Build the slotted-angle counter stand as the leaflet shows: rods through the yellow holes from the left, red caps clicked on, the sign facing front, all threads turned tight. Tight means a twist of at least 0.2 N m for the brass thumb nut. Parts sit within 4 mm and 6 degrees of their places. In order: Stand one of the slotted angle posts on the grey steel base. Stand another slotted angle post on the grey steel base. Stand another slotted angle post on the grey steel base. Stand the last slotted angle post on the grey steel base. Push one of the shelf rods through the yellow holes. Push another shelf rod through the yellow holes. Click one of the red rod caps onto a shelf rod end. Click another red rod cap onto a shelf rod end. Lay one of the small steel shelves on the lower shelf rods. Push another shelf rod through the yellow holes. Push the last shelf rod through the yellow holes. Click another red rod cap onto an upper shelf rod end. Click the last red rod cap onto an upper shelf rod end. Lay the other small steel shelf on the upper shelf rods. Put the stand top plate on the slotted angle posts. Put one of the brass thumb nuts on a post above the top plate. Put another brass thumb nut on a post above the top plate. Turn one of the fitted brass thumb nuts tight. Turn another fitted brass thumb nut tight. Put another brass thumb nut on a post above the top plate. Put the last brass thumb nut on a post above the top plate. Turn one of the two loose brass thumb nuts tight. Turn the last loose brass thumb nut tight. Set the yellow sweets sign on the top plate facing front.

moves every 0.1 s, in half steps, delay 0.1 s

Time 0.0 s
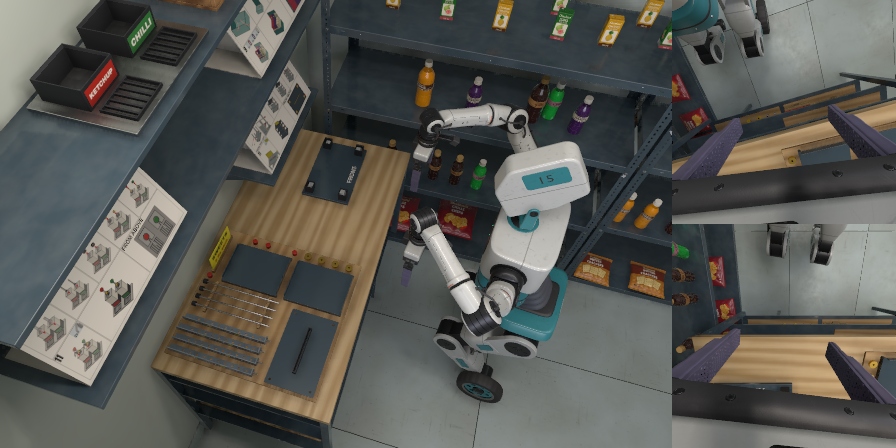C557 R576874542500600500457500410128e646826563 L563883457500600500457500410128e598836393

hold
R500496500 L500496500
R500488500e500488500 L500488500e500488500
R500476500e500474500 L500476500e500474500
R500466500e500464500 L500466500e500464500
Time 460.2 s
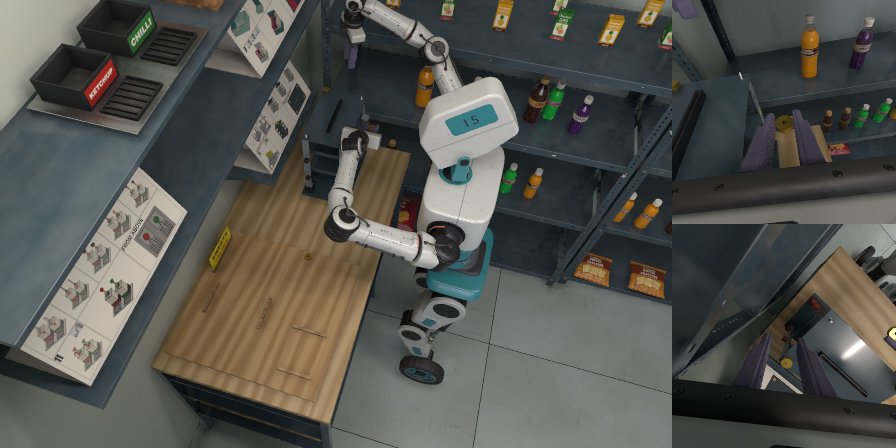C557 R515830637493599508527509404038e583797611 L535855591526550582596499471026e509816461

L483460604502482502500e546460590
L469468606500482502500e544482592
L459474605502482500500
L456480597502482500500
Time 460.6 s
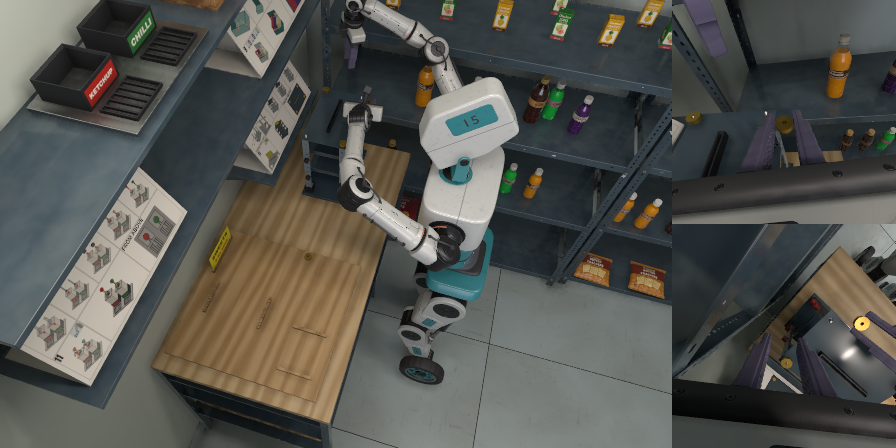C557 R515830637493599508527509404038e583797611 L530848614515551585599499483026e518812482

L470490559502488502500
hold
hold
hold
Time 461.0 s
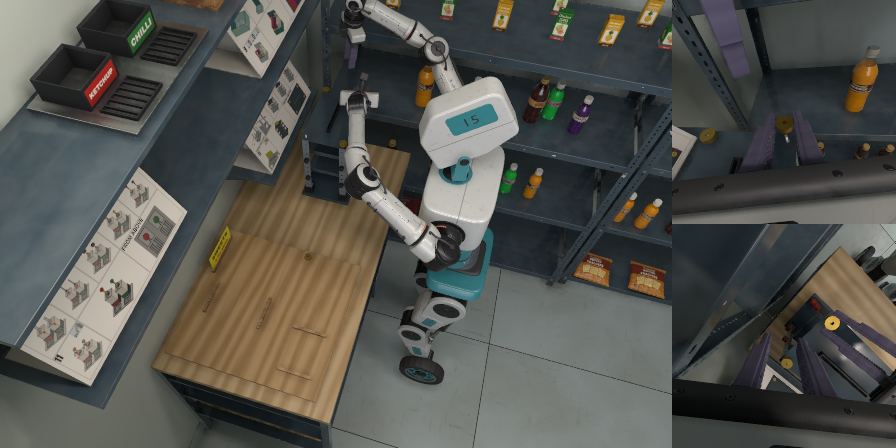C557 R515830637493599508527509404038e583797611 L527846622510550586599500488026e522813488

hold
hold
R500500502 L498500502
L498500502
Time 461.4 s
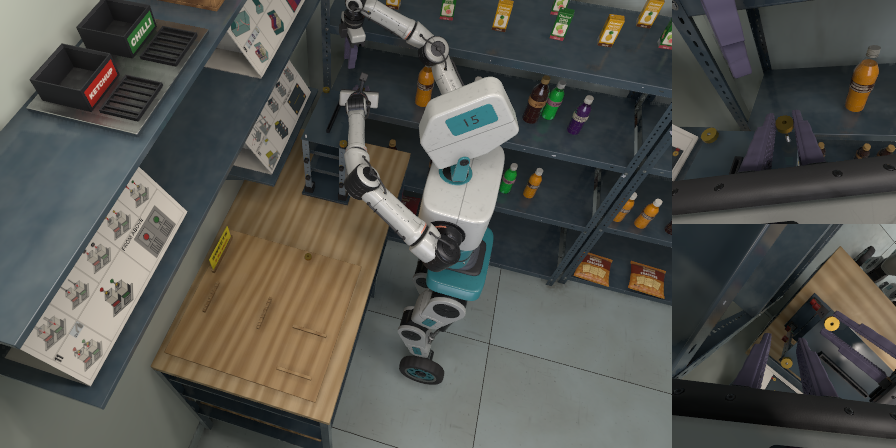C557 R515830637493599508527509404038e583797611 L526846622510550586599500488026e522813489

L498500502
hold
hold
L501506494
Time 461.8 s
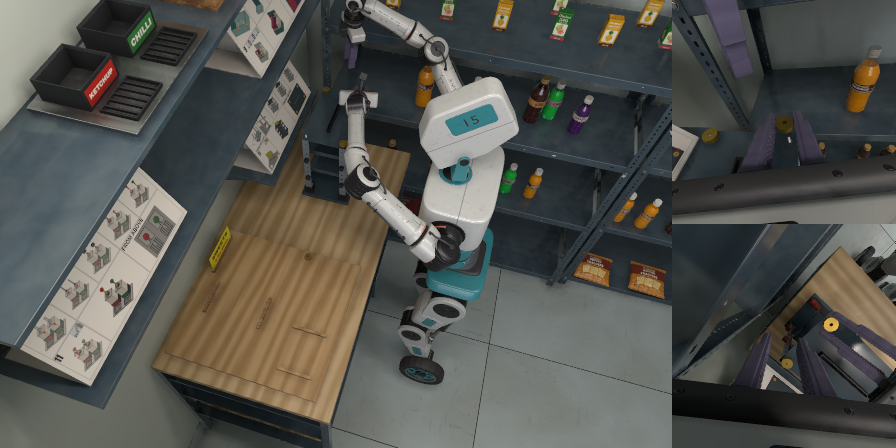C557 R515830637493599508527509404038e583797611 L526847622510550586599500488026e522814489

L503514488
L501514490
L502512496
L500514500
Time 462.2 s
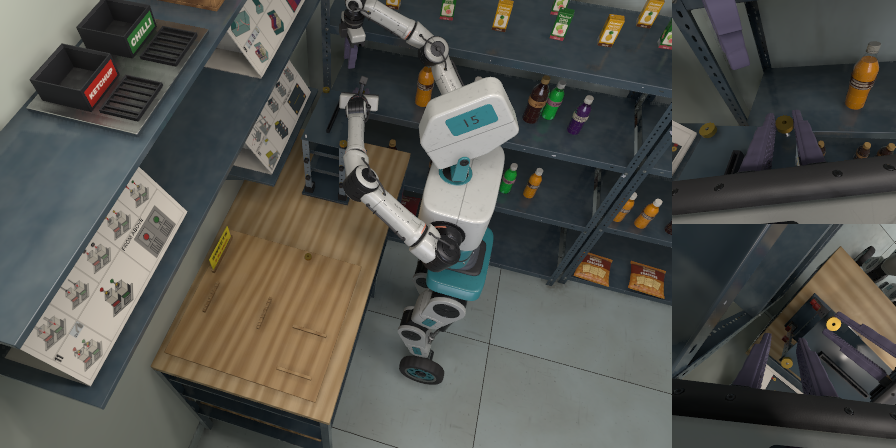C557 R515830637493599508527509404038e583797611 L526849620510550586599500488026e521813487

L500512500
L500506500
hold
L500500500
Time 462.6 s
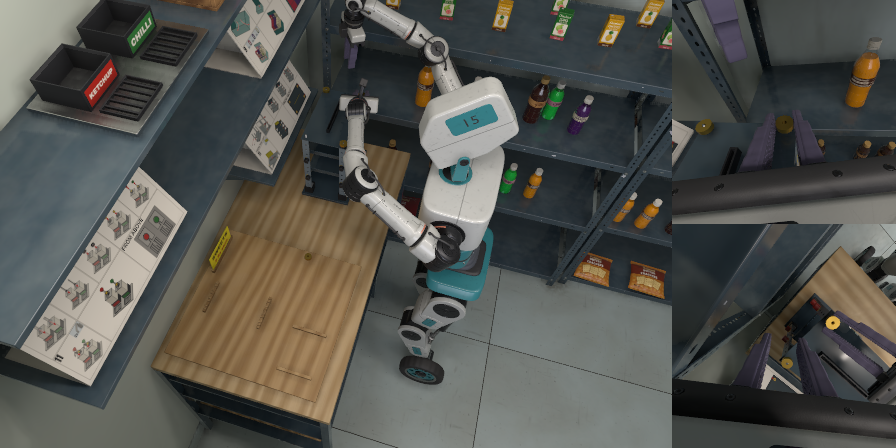C557 R515830637493599508527509404038e583797611 L526851620510550586599500488026e520814487

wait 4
L502498498
hold
hold
R502500500
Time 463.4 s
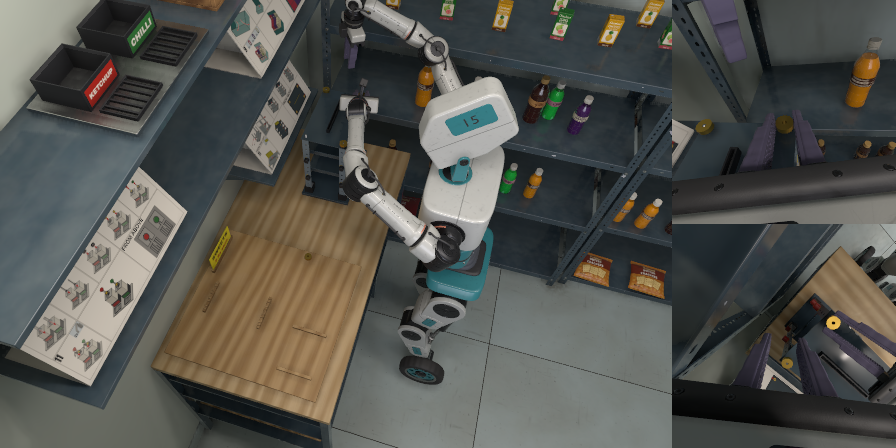C557 R515830637493599508527509404038e583797611 L526851620510550586599500488026e520814487

hold
L502502500
L502506500
L500508500500500500512
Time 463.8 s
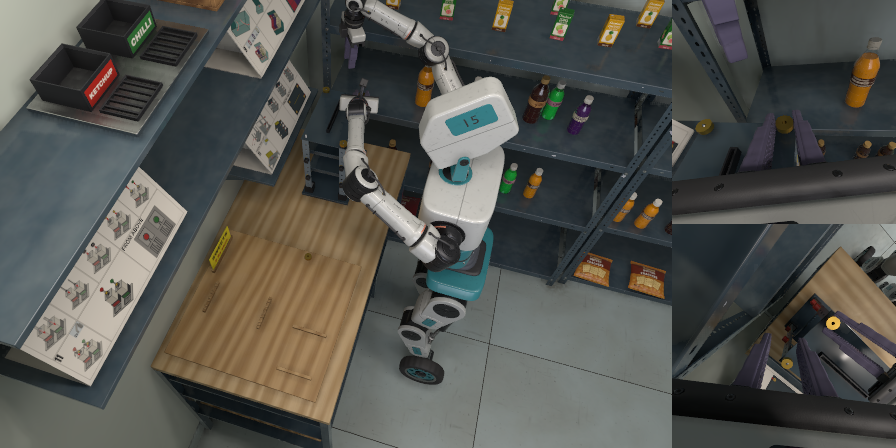C557 R515830637493599508527509404038e583797611 L526851620510550586599500488026e520814487

L500506498
hold
hold
L500500500
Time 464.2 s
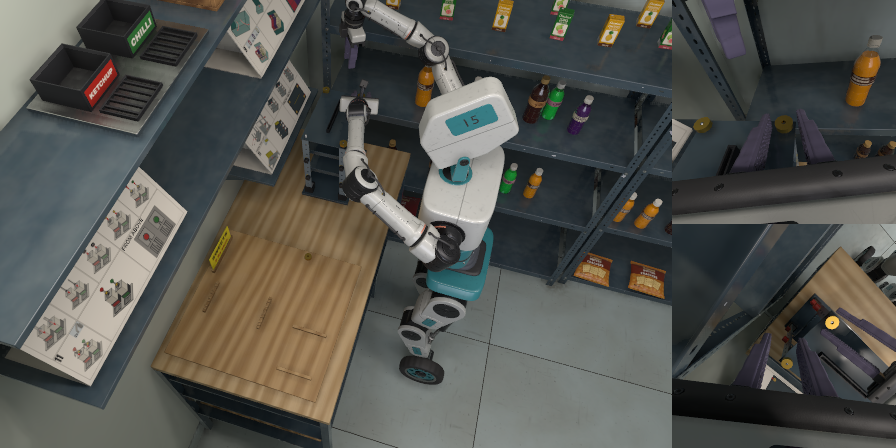C557 R515830637493599508527509404038e583797611 L527852620510550586599500488038e520814487

hold
L498490484
L495472452
L484470425496498496500
L472488410489494493500
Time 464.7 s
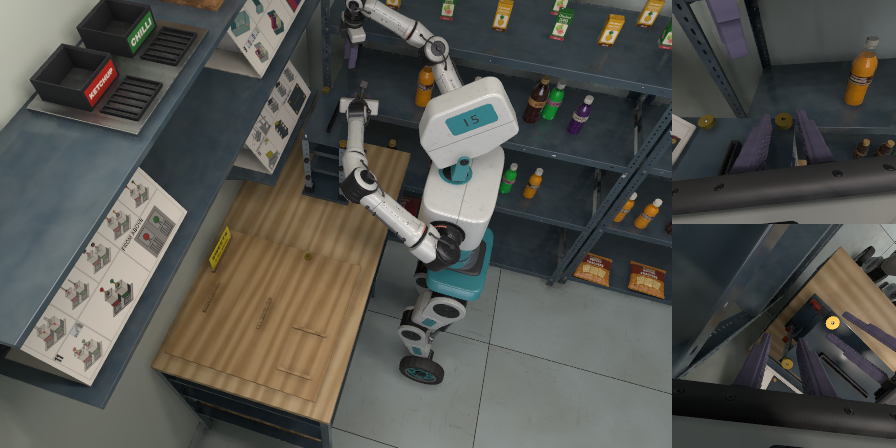C557 R515830638493599508527509404038e583797611 L526848613510550586599500489038e518809478

L466500407483494490506
L462502403481494488500
L461498401480494486500
L463494401480494484500
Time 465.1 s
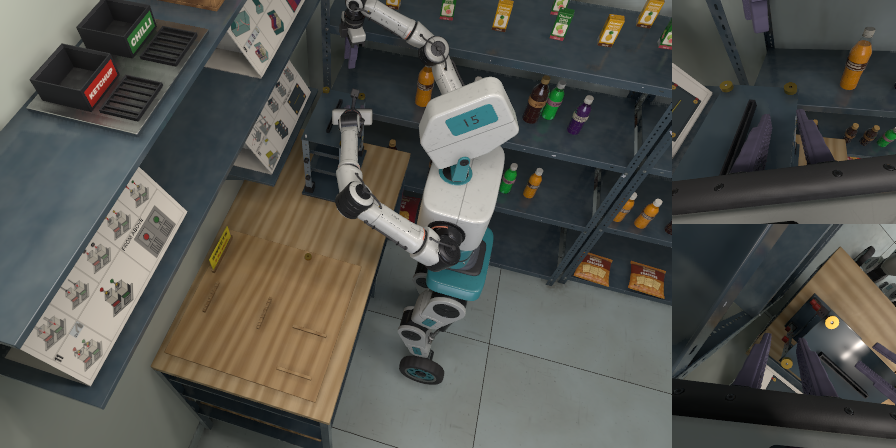C557 R515830638493599508527509404038e583797611 L518848592509559580599491495038e514806461

L463496401478494484500e497494436
L465502399476492482500
L467510399474492483500
L465518397472490483500
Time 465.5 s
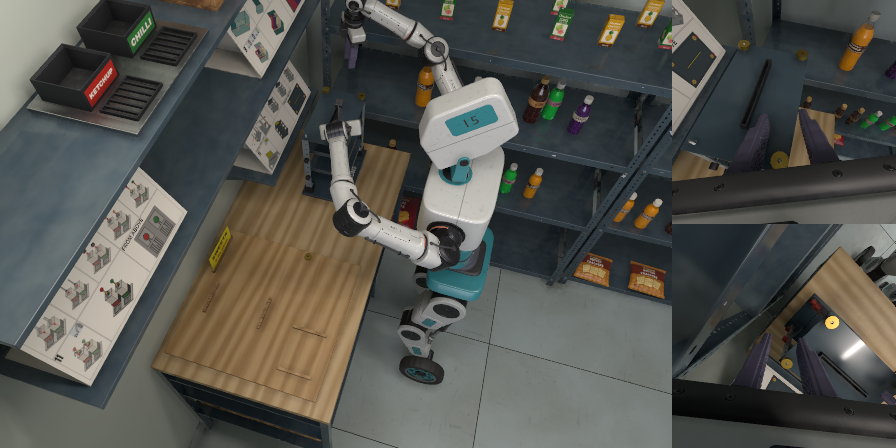C557 R515830637493599508527509404038e583797611 L510847570513570571598479503044e514805447

L463530399470488485500
L464542405468486487500
L465556413469484491500e508492477
L466570423470482497500
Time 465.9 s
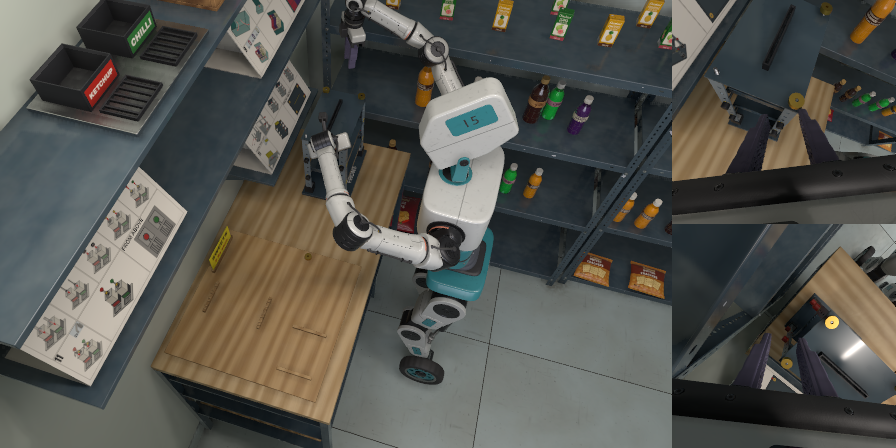C557 R515830637493599508527509404038e583797611 L501855549514582556594471518044e514805439

L468580429472482501500
L467582431472482505500
L469584433472482505500
L471584435472482503500
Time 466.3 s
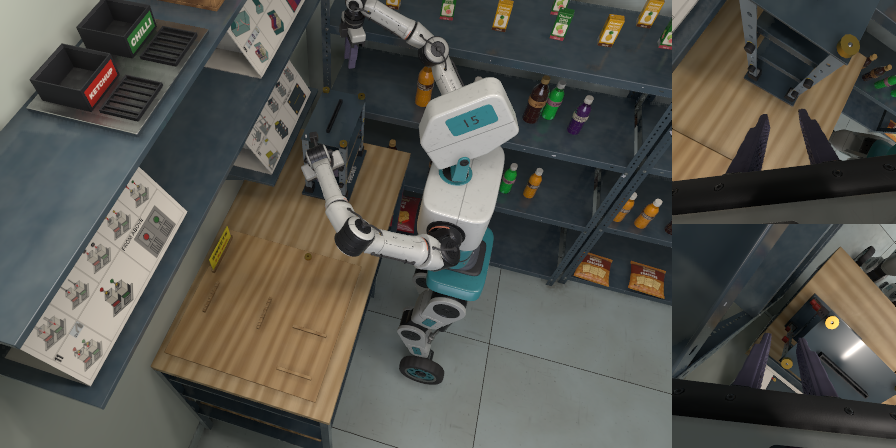C557 R515830637493599508527509404038e583797611 L494872533506592539590478537044e515804436

L473582432474484501500e501498506
L472576429474484501500e499500506
L472572427474484501500e490516499
L472572423476484499500e481532492
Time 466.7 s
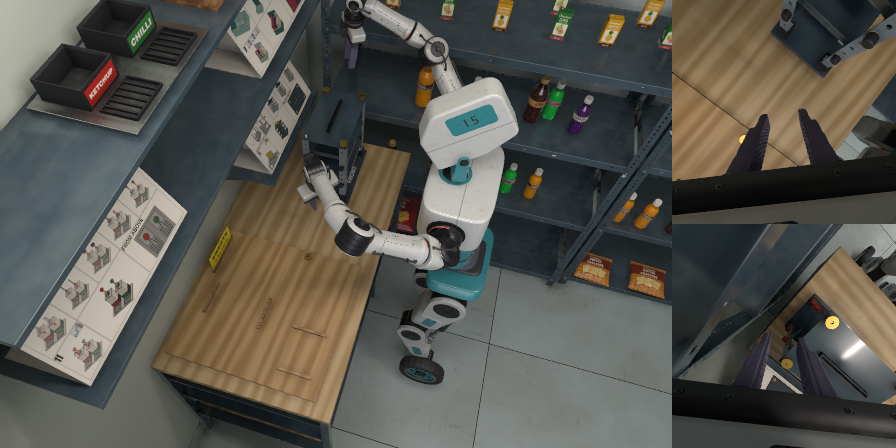C557 R515830637493599508527509404038e583797611 L488890517502598520585488552044e514806436

L470574427478484498500e476546484
L469578437482486502500e474554485
L470580443486486501500e480552482
L470580441488484501500e482554482
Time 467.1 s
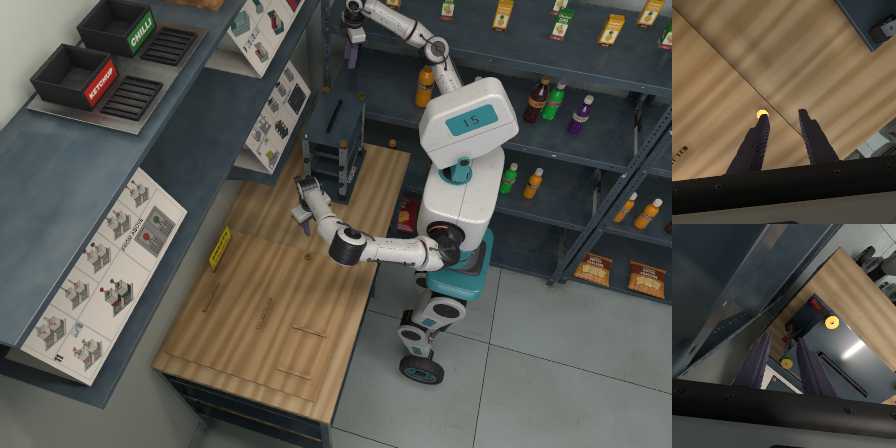C557 R515830637493599508527509404038e583797611 L481907502501600505578496563044e509817433

L475560452490488501500e486546485
L488526477
hold
hold
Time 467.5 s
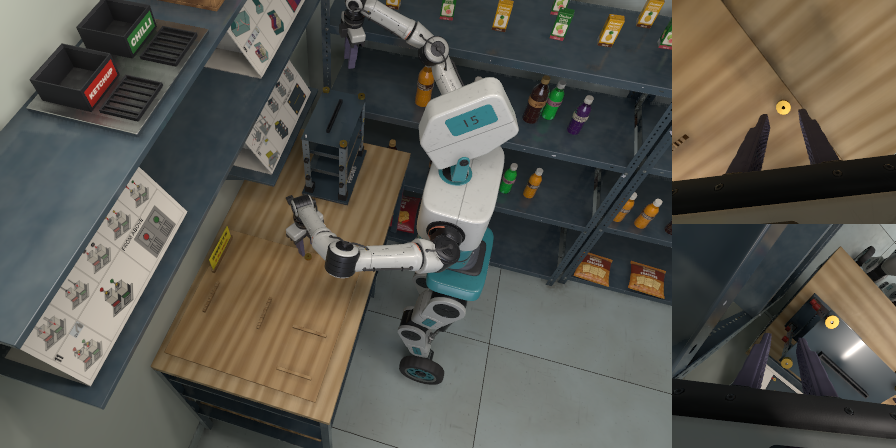C557 R515830637493599508527509404038e583797611 L477918494501600500573500568044e507824430

L500500500
L498514500
L498538502
L500552502500498500500
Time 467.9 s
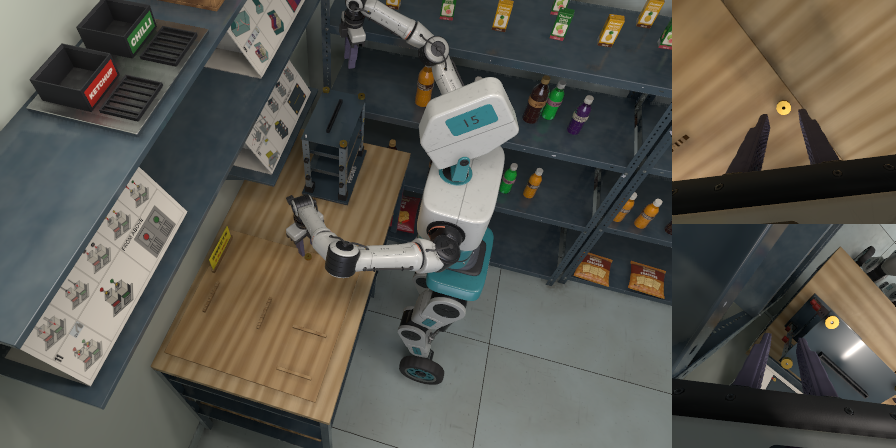C557 R515830637493599508527509404038e583797611 L477920494500600500573500568044e506825431

L500548500
L500540500
L500536500e494530499
L500526500e495528494
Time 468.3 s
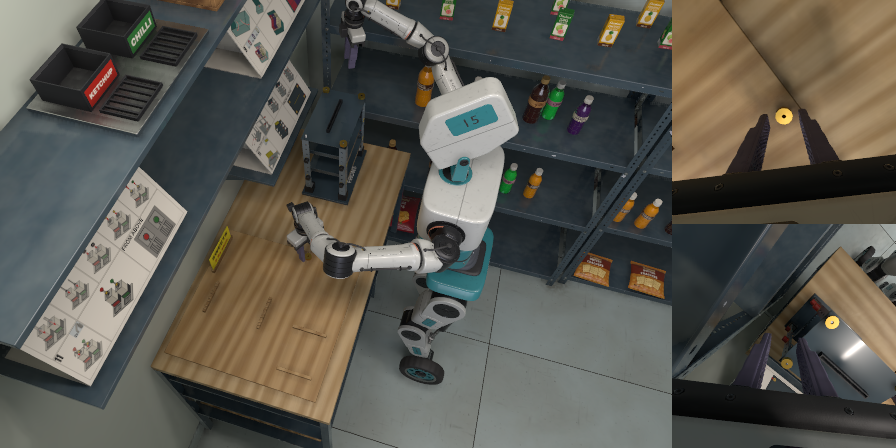C557 R515830637493599508527509404038e583797611 L477930494500600500573500568044e504831433

Le498514496
hold
L500500500
L500500500500500500460
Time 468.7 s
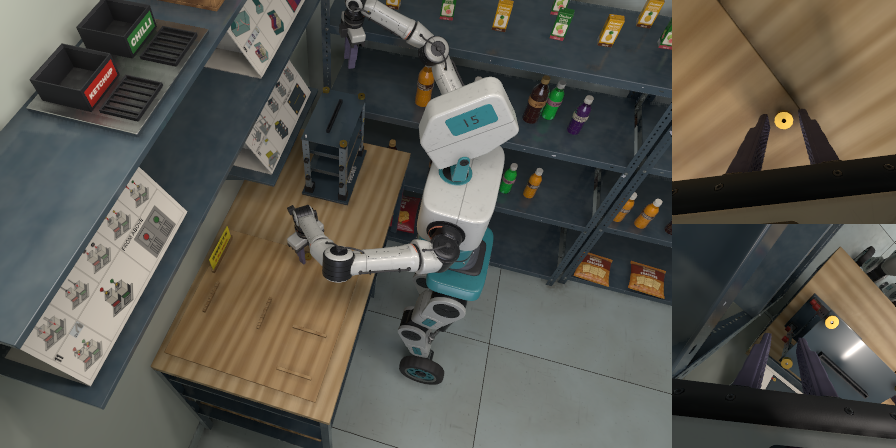C557 R515830637493599508527509404038e583797611 L477932494500600500573500568044e504833432

L500500500500500500460
L500500500500500500460
L500500500500500500468
hold
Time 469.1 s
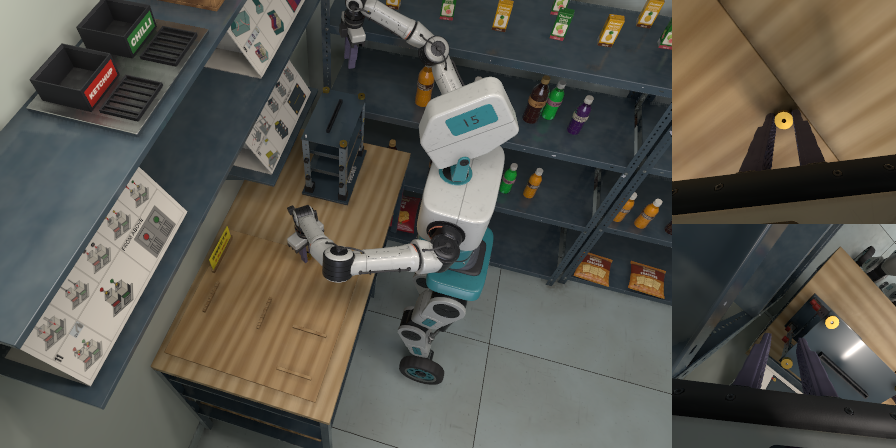C557 R515830637493599508527509404038e583797611 L477932494500600500573500569025e504833432

hold
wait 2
R490506479500484498500 L500464502
R482510460500466498500 L500426504500496500500
R481512452500462498500 L499406506500490500500
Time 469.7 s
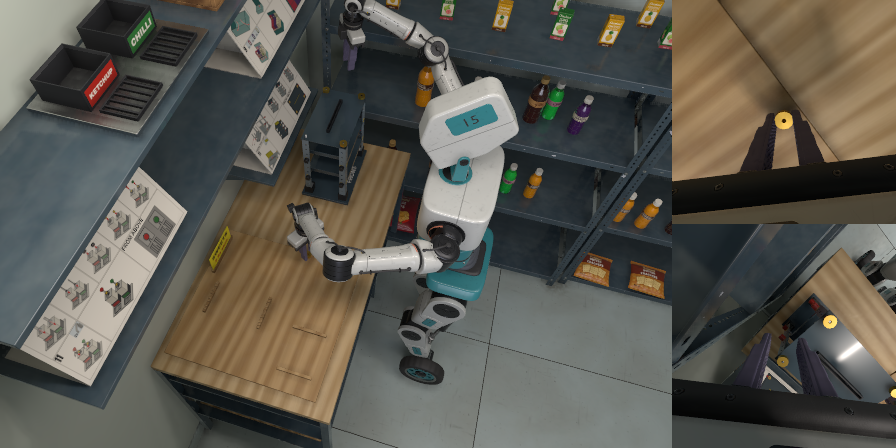C557 R513831633493600507539509409038e583797611 L476924495500600500572500569024e505829431

R481512454500462498500 L501400508500486500500
R479512454500462498500 L501396512500484500500
R479512454500462498500 L499396512498482498500
R481512452500462498500 L499396512498482498500e516452514
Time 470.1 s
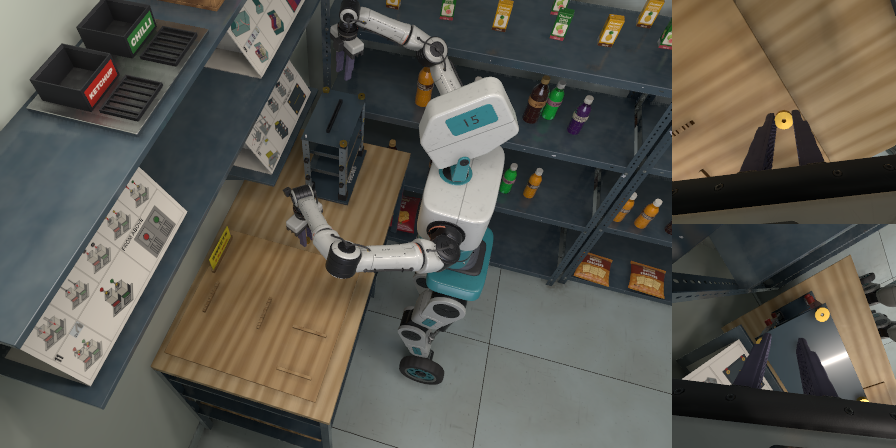C557 R508834623493600505565508424038e581797610 L477901497500600500563500578024e508820430

R481514454500462498500 L499396512500482500500e518452514
R481512454500462498500 L499398512500482500500e518456514
R481512454500464498500 L499398512500482500500
R479512454500464498500 L499396512500482500500
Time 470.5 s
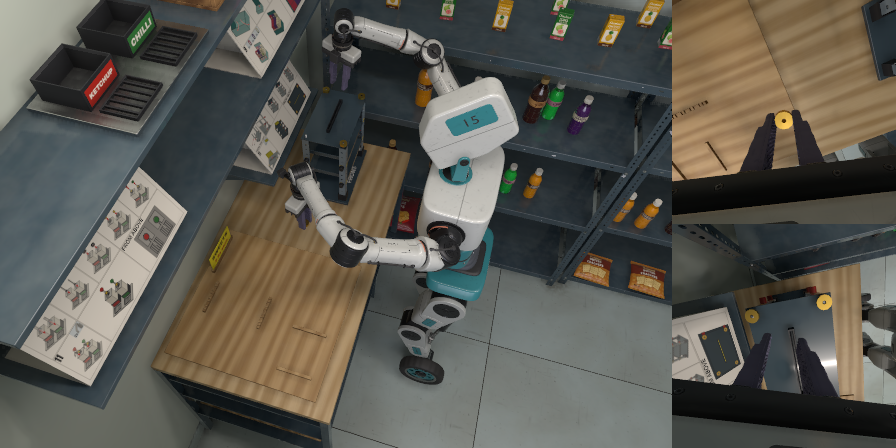C557 R504837612494600503584507446038e578798607 L476878500500600500551500586024e512810433

R479512454500462498500 L501396512500482500500
R481512454500462498500 L501396512500484500500
R481512454500464498500 L499402510498484500500
R481512454500464498500 L499424508498486500500
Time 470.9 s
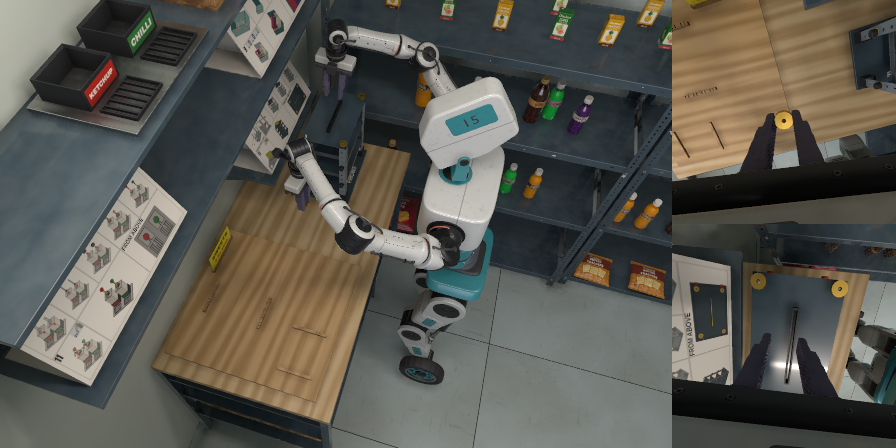C557 R499840602495600502596505472038e573799604 L477855502500600500539500592024e516802440

R481512454500462498500 L499452506500492500500
R481512454500462498500 L500478502500496500500
R481512456500464498500
R484510465500472500500
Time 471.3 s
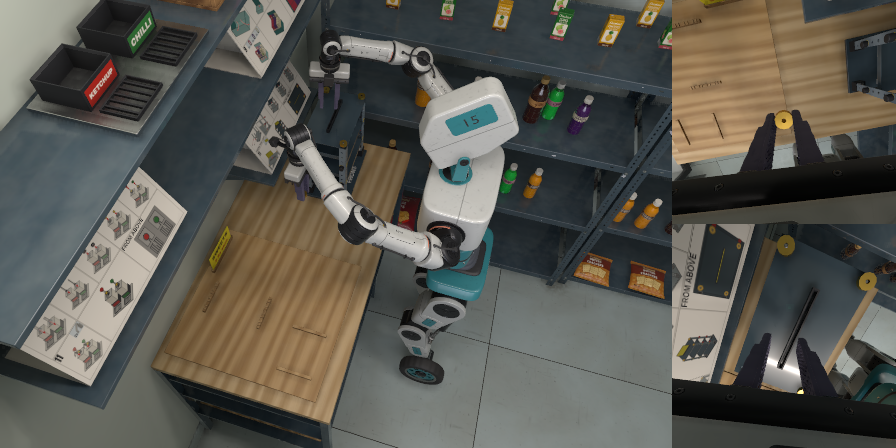C557 R495842591496600501600504501038e568800600 L477848503500600500535500594024e517800443

R492506479500484500500
R497502490500492500500
hold
hold
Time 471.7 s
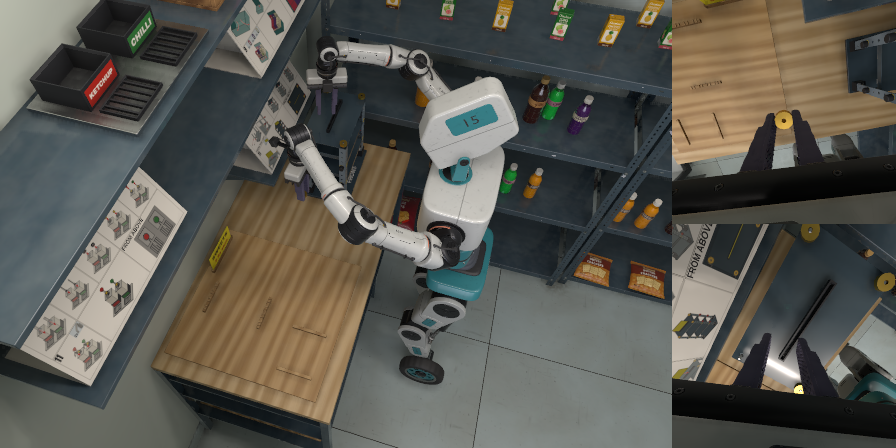C557 R494843589496600501599503510038e567800598 L477848503500600500535500594024e517800442

B500500499
B500500491
B500500478
L500500504 B500500462
R502500504 B500500449
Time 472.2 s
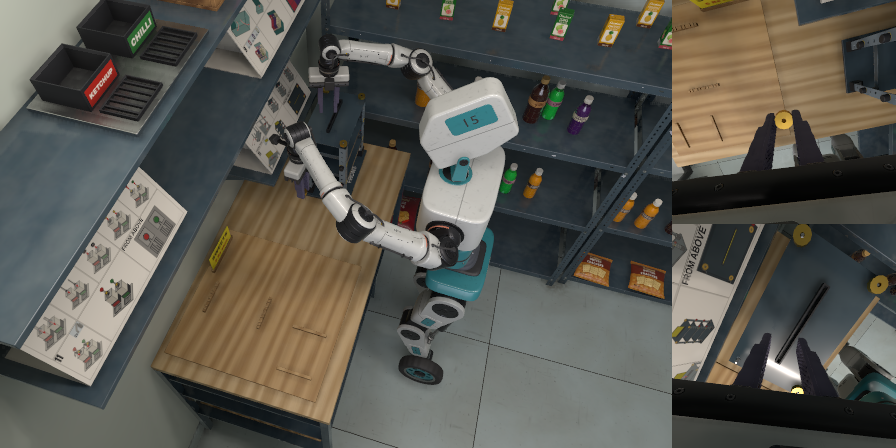C557 R498843594496600501600503505038e573800601 L477848509500600500540500592024e514800449

R502500504 L500498504 B500500439
B500500434
B500500432
R500500500 B500500434
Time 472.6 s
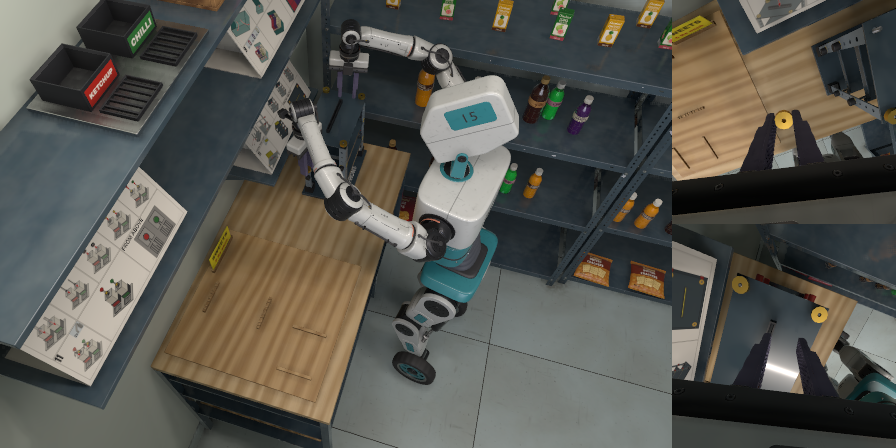C557 R518843614497600502599504485038e594800607 L481848535500600500557500582024e505800470

L500500500 B500500439
B500500449
B500500462
B500500476
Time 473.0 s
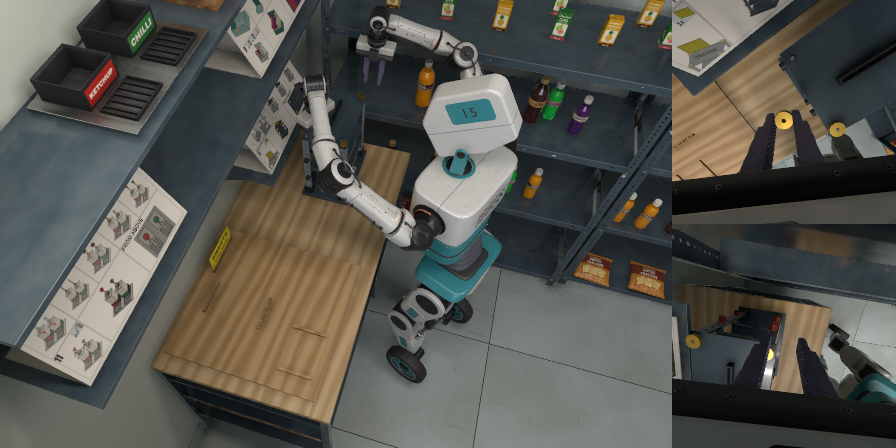C557 R540843628497600502595504468038e611800608 L489848557500600500570500571024e502800487

R498500498
R496500496 L498500496
hold
R500500500
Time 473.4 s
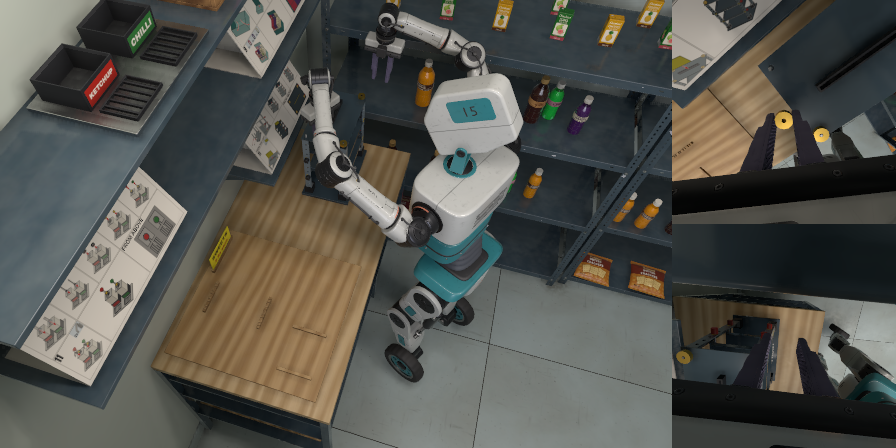C557 R543843630497600502594504466038e612801608 L490848560500600500572500569024e501800488

hold
hold
hold
R498500498500498500500 L496500502
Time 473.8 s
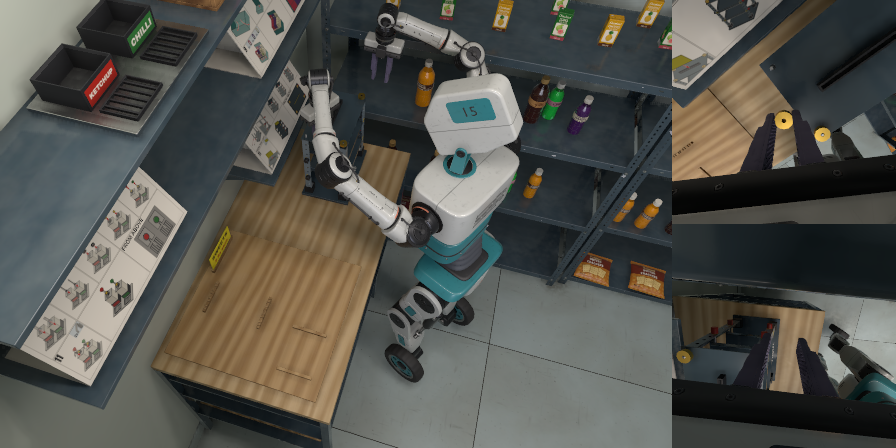C557 R543843630497600502594504466038e613801608 L490848560500600500572500569024e501800488

R487504487500486500500 L478500518
R473510475500472498500 L457500535500502500500
R467512471500466496500 L446502542
R467512471500466498500 L448502542
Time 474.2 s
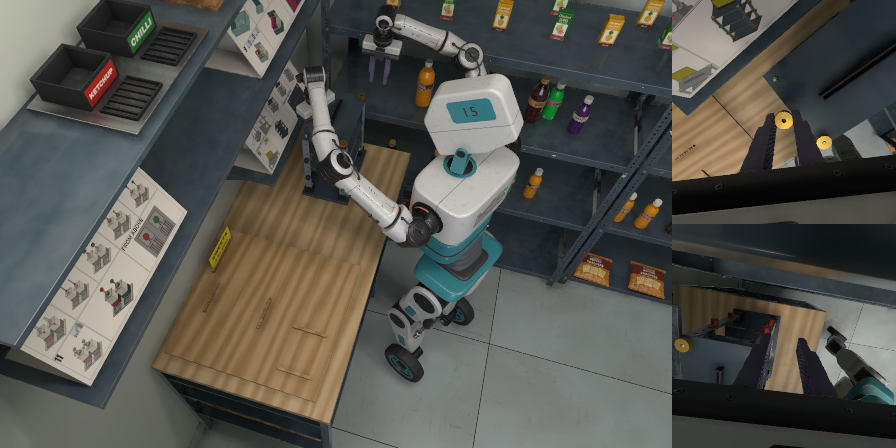C557 R539844626498600502598503480038e608802606 L484848565501600500573500569024e503803498

R469512471500468498500 L470500525
R471512471498468498500
R468510467498466498500 L498498500
R469510469500468498500
